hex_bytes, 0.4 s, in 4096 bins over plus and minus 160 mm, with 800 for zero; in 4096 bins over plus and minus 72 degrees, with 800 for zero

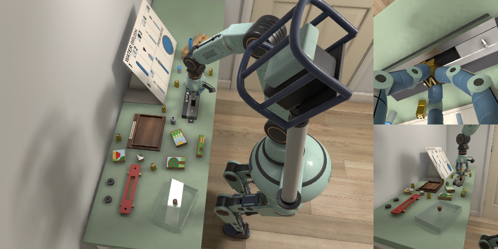R 32 1174 972, 0 99 11, -93 4 -38, 10, tips 0 -16 146, 7 3 146, -14 7 146. Base. Camera 1243, 0 82 57, 100 0 0

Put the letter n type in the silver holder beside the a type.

7E281084B7FB8067EAFFF80080080080D7FF8057FF7F1800800800800
